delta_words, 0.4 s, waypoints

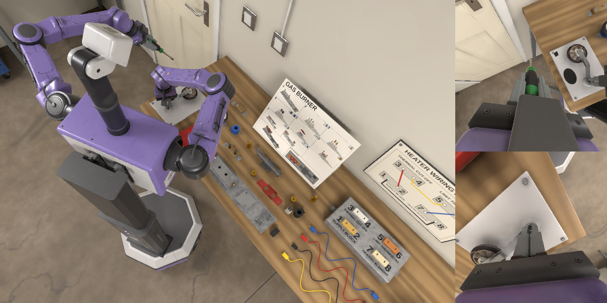R -214 1201 853, 0 100 0, -97 0 -25, 7. L -285 1039 1079, 54 82 20, 12 16 -98, 25. Base. Camera 1250, 6 89 45, 100 -7 0

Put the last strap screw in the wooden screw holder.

R up 12 ccw 1 close 3 L right 0 close 16 B500500500
